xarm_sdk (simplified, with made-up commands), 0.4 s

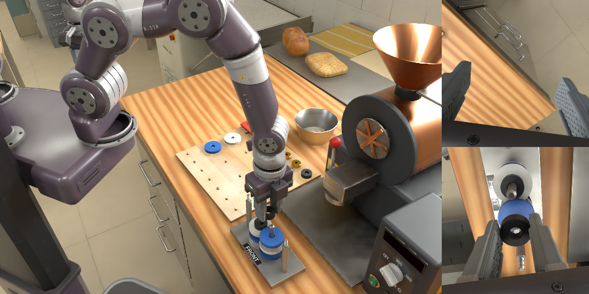R 140 -533 164, 1 2 -100, 85 -53 0, 32. L 335 99 316, 0 0 -100, 0 100 0, 94. Base. Camera -426 -744 847, 68 38 -63, 44 -89 -7
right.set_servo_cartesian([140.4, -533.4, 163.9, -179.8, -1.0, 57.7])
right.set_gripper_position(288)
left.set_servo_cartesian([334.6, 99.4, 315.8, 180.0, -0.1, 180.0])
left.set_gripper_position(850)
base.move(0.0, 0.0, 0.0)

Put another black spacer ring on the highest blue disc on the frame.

right.set_servo_cartesian([129.3, -547.4, 161.5, -179.6, -0.3, 54.7])
right.set_gripper_position(0)
left.set_servo_cartesian([334.6, 99.9, 315.7, 180.0, -0.1, 180.0])
